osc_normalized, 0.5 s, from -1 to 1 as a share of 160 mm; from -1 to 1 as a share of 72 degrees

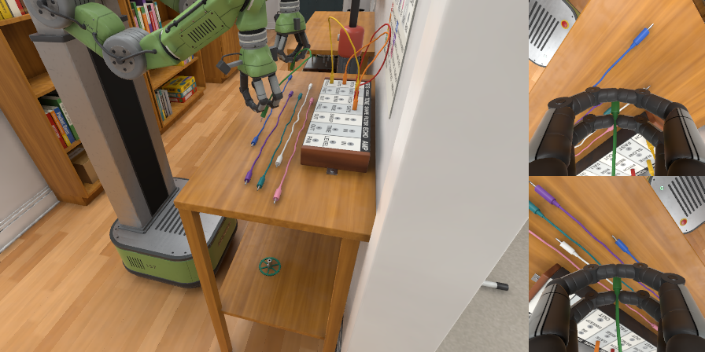R 476 -146 855, 6 3 -100, -73 68 -2, 0, tips 19 -5 131, 18 4 132, -18 9 130, -18 -9 130. L 472 218 854, 6 -2 -100, 74 68 3, 0, tips 19 5 131, 18 -4 132, -18 -11 130, -18 7 130. Base. Camera 687 -801 1183, -25 75 -61, 96 28 -4

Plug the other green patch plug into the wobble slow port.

[0.153, 0.083, 0.046, 0.094, -0.143, -0.182, 1.00, 0.000, 0.000, 0.000, 0.000, 0.000, 0.000, 0.000, 0.000, 0.000, 0.000, 0.000, 0.000, 0.162, -0.191, 0.053, -0.079, -0.093, 0.200, 1.00, 0.000, 0.000, 0.000, 0.000, 0.000, 0.000, 0.000, 0.000, 0.000, 0.000, 0.000, 0.000, 0.000, 0.000, 0.000]
